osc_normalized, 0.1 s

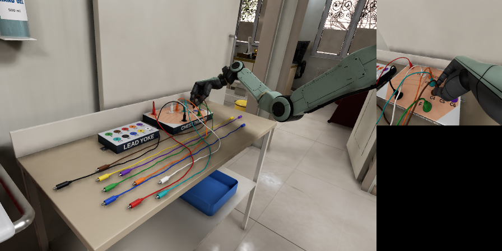R 768 121 86, -18 57 -80, 94 34 3, 0, tips 19 44 148, 21 70 150, 8 54 76, -14 51 67. Base. Camera -114 749 424, 76 -52 -40, -53 -85 9

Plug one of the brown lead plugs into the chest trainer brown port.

[-0.001, -0.005, -0.002, 0.000, 0.015, -0.001, 1.00, 0.000, 0.000, 0.000, 0.000, 0.000, 0.000, 0.000, 0.000, 0.000, 0.000, 0.000, 0.000, 0.000, 0.000, 0.000]
